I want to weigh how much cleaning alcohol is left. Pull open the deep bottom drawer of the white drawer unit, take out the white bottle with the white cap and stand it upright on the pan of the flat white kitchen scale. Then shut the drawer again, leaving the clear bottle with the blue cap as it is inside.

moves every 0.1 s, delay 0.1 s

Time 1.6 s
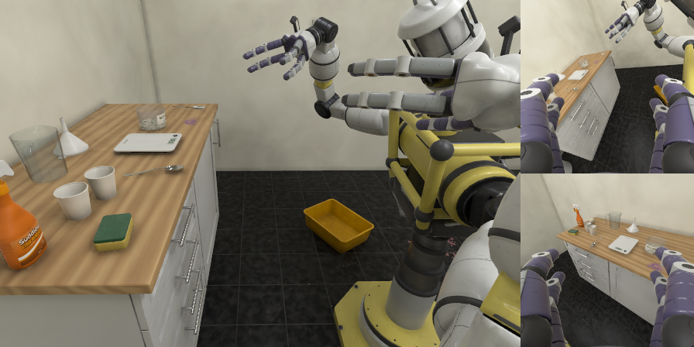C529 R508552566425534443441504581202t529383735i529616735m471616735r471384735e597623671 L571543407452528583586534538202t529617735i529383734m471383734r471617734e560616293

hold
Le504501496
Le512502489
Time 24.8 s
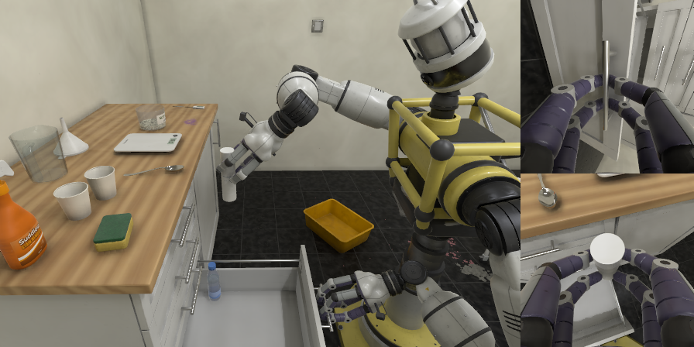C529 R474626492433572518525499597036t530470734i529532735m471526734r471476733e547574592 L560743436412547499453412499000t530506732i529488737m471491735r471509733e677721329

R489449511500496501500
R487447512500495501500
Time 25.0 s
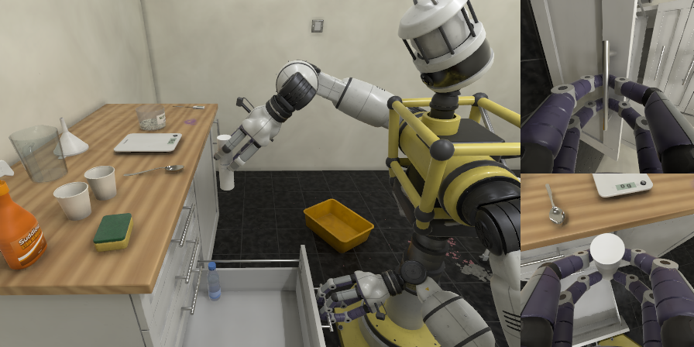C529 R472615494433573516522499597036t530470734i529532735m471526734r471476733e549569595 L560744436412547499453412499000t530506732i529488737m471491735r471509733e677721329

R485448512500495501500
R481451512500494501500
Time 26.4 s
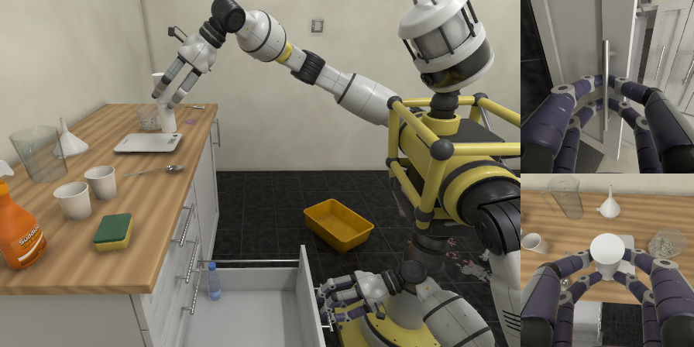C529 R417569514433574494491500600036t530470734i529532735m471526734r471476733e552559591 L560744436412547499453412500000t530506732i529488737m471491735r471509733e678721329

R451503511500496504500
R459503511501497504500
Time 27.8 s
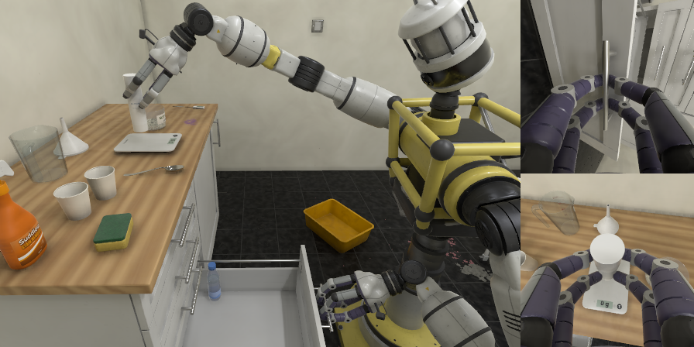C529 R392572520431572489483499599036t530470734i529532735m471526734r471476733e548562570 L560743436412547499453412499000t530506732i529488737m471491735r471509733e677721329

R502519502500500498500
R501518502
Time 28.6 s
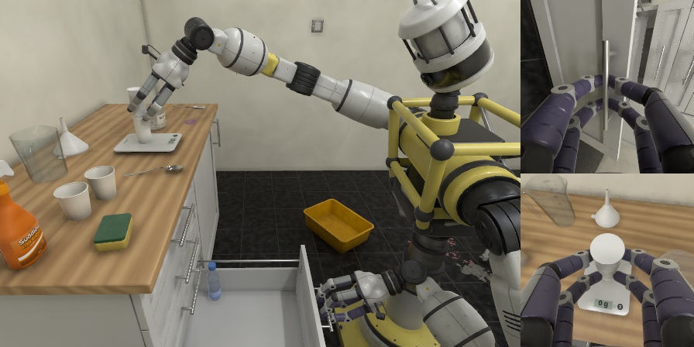C529 R393583521433573489483499599036t530470734i529532735m471526734r471476733e546568579 L560743436412547499453412499000t530506732i529488737m471491735r471509733e677721329

hold
Rt500513496i500481494m500489497r500510497
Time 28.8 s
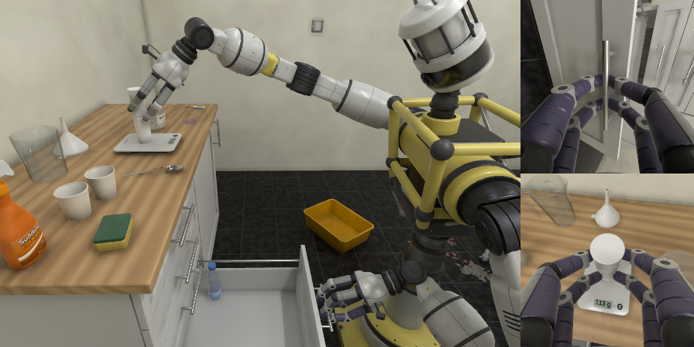C529 R393583521433573489483500599036t530470734i529532735m471526734r471476733e546569579 L560744436412547499453412499000t530506732i529488737m471491735r471509733e677721329

Rt500504499i500493498m500496499r500503499
R501498500t500499500i500501500m500501500r500499500
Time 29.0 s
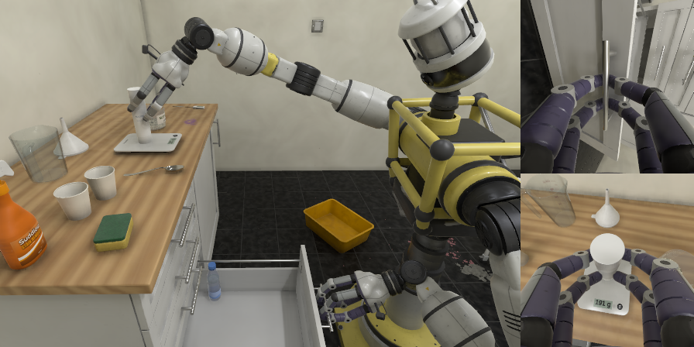C529 R393583521433574489483500599036t530470734i529532735m471526734r471476734e546568579 L560744436412547499453412499000t530506732i529488737m471491735r471509733e677721329

R501497500t500497500i500503500m500504500r500497500
R501496500t500495500i500505500m500506500r500494500
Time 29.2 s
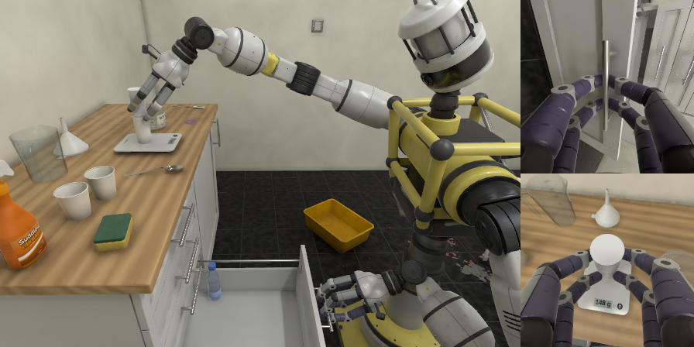C529 R393583521433574489483500599040t530468735i529534735m471526734r471475734e546568579 L560744436412547499453412499000t530506732i529488737m471491735r471509733e677721329

R502496500t500483500i500516500m500519501r500480501
R502496500t500483500i500517500m500520501r500479501
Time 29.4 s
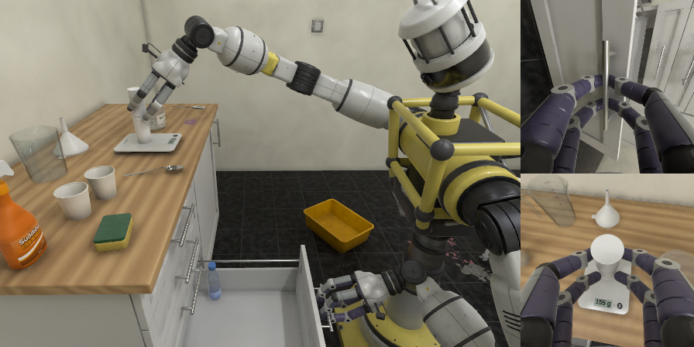C529 R394582521433574489483500599045t530465735i529536735m471530734r471472734e546568579 L560744436412547499453412499000t530506732i529488737m471491735r471509733e677721329

R502494501t500489500i500511500
R503492501r500492500
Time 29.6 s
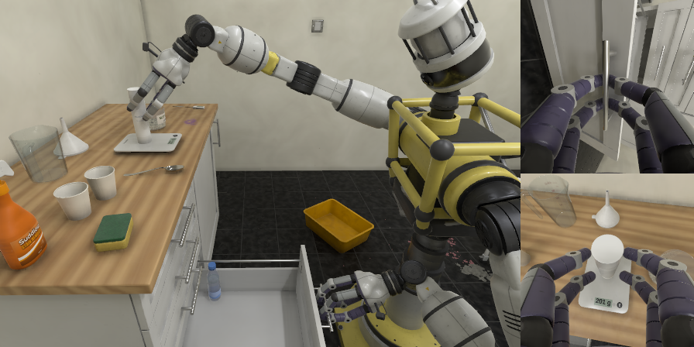C529 R394581521433574489483500599071t530452735i529548735m471544735r471456735e547567579 L560744436412547499453412499000t530506732i529488737m471491735r471509733e677721329

R505490501
R508488501
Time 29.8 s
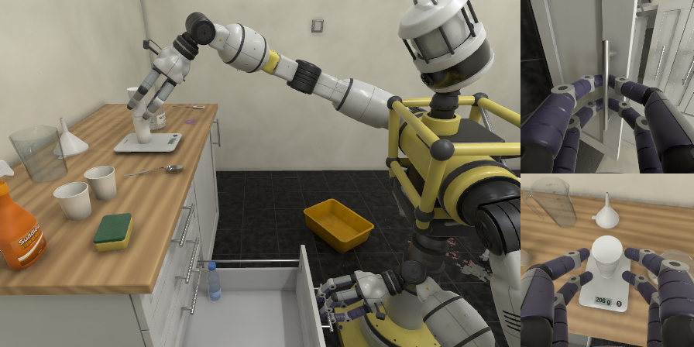C529 R395579522433574489483500599073t530451735i529550735m471548735r471452735e547567579 L560743436412547499453412499000t530506732i529488737m471491735r471509733e677721329

R512485501
R517482503
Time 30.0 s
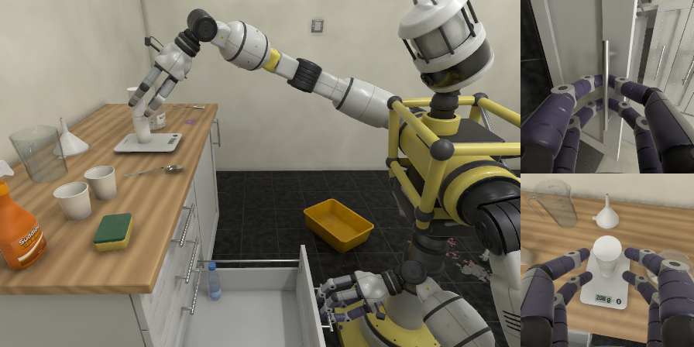C529 R397577522433573489483499599073t530451735i529550735m471548735r471452735e548565580 L560744436412547499453412499000t530506732i529488737m471491735r471509733e677721329

R523478504
R531476506
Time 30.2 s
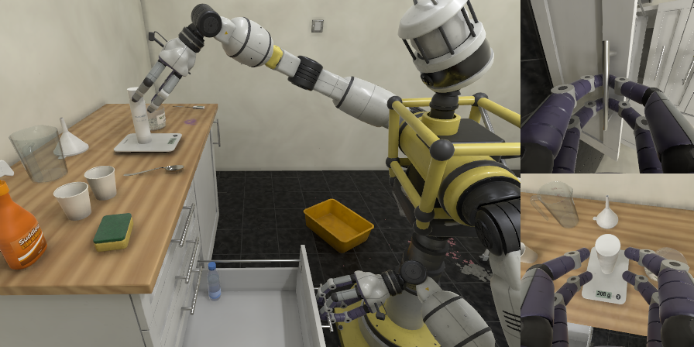C529 R401572523433573489483499599073t530451735i529550735m471548735r471452735e549564583 L560743436412547499453412499000t530506732i529488737m471491735r471509733e677721329

R538475506
R544478506
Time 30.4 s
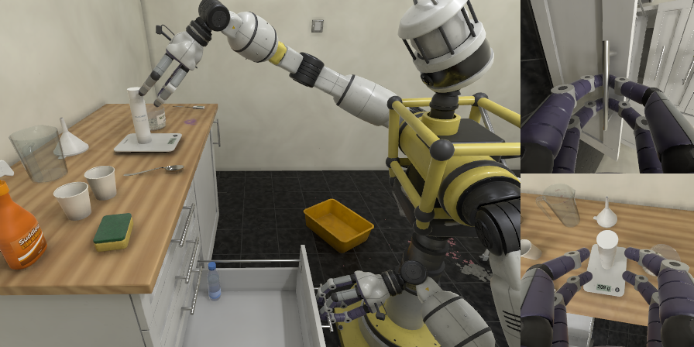C529 R408567524432573489483499599073t530451735i529550735m471548735r471452735e551561589 L560744436412547499453412499000t530506732i529488737m471491735r471509733e677721329

R546485505
R546490505500499497500
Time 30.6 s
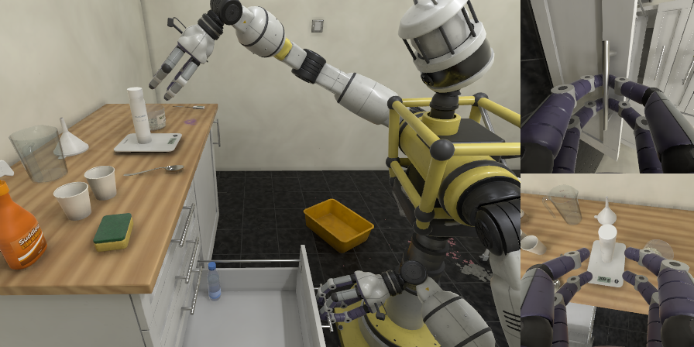C529 R418562525431572489484499599073t530451735i529550735m471548735r471452735e554559598 L560744436412547499453412499000t530506732i529488737m471491735r471509733e677721329

R543491504
R536493503
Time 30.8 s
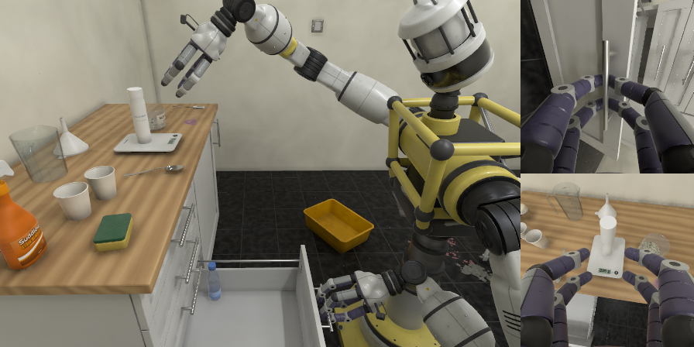C529 R428560526431572490484498599073t530451735i529550735m471548735r471452735e557558606 L560743436412547499453412499000t530506732i529488737m471491735r471509733e677721329

R528496503
R518498502
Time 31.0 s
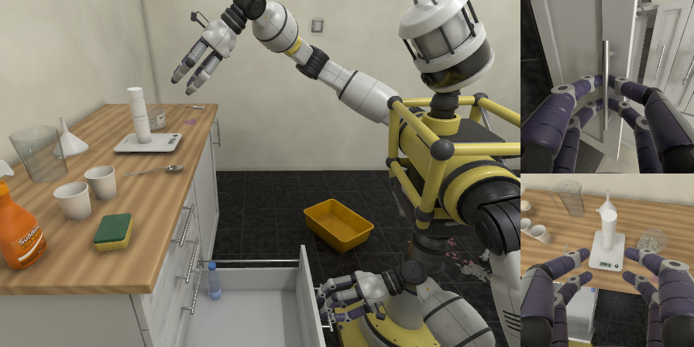C529 R435559527431572490483499599073t530451735i529550735m471548735r471452735e560557611 L560743436412547499453412499000t530506732i529488737m471491735r471509733e677721329

R511499501
R505499500
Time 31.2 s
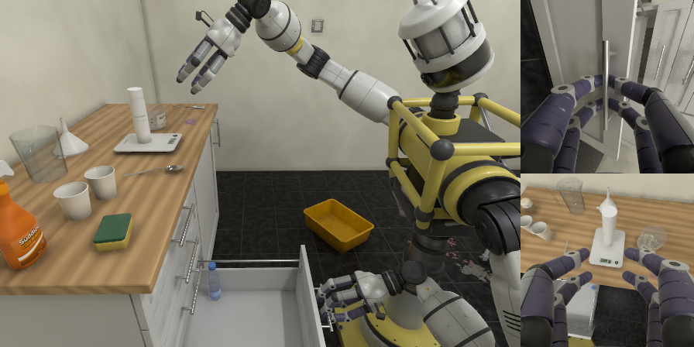C529 R439558527432573489483499599073t530451735i529550735m471548735r471452735e562557614 L560743436412547499453412499000t530506732i529488737m471491735r471509733e677721329

hold
hold
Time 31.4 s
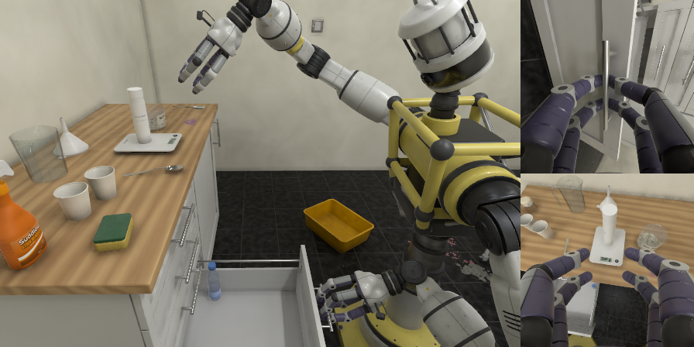C529 R440558527433573489483499599073t530451735i529550735m471548735r471452735e562557614 L560744436412547499453412499000t530506732i529488737m471491735r471509733e677721329

L497501500
L492501500
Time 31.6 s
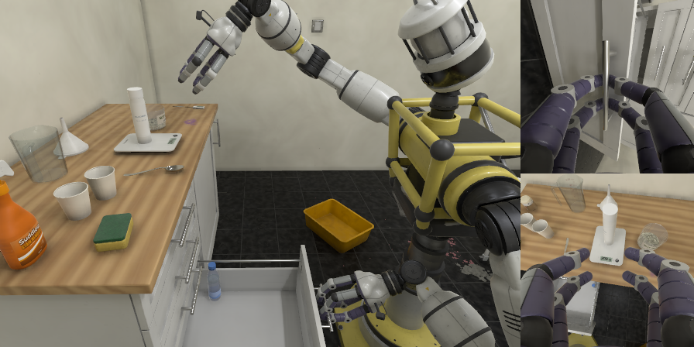C529 R440558527433574489483499598073t530451735i529550735m471548735r471452735e561556613 L560744436412547499453412499000t530506732i529488737m471491735r471509733e678721329

L484500500500500501500
L476500500i500544474m500541476
